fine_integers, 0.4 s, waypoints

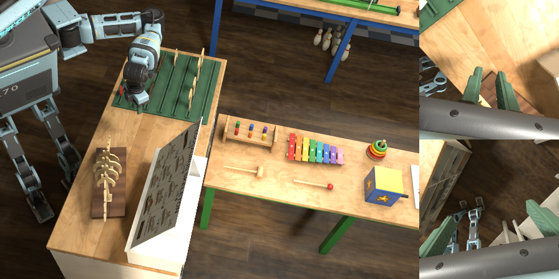R 433 -345 374, 0 0 -100, 0 -100 0, 110. L 387 345 204, 0 1 -100, 100 -4 0, 22. Base. Camera 1369 -210 1567, -41 42 -81, 61 79 9
43348,-34492,37356,-31395,20,2,11000,38723,34520,20430,-22605,-21699,-58,2222,0,0,0

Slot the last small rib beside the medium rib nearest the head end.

43346,-34492,37356,-31407,20,1,11000,30119,46287,18475,-20025,-24091,-15,2222,-2,-2,0
